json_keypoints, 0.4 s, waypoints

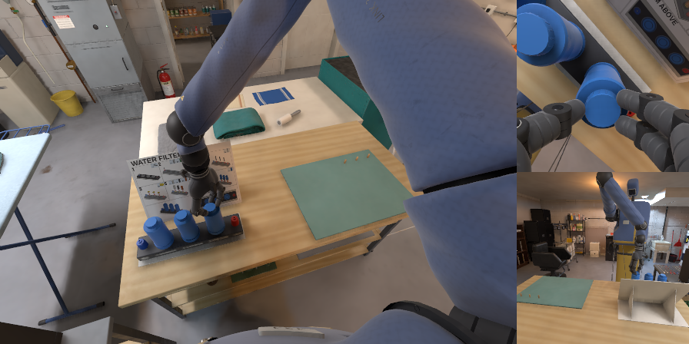R 598 89 208, 0 0 -100, 77 -64 0, 32, tips 0 -30 176, 15 23 178, -15 24 178. Head -9 48. Camera 136 -15 881, 66 -11 -74, -16 -99 0
{"arm": {"points": [597.0, 89.7, 327.6, 577.6, 106.0, 207.5, 617.4, 73.0, 207.7], "thumb": [0.0, -30.3, 176.4], "index": [15.2, 23.5, 178.5], "middle": [-15.2, 24.4, 178.1]}, "head": [-0.161, 0.835]}

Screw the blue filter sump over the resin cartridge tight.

{"arm": {"points": [596.6, 90.7, 327.1, 585.6, 102.5, 207.1, 608.1, 78.5, 207.2], "thumb": [0.0, -8.9, 169.3], "index": [15.2, 8.2, 172.5], "middle": [-15.2, 9.8, 172.5]}, "head": [-0.160, 0.833]}
